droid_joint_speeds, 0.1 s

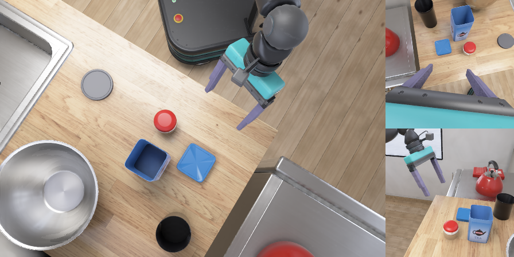R joints -85 103 112 -19 -87 59, 196 678 1068, 35 24 -91, 42 -90 -7, 108. Torso joints 651. Camera 309 817 1842, -3 -13 -99, -97 23 0

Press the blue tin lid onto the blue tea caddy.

[0.05, -0.44, -0.007, -0.49, 1.05, -0.50, 0.16, 0.000]
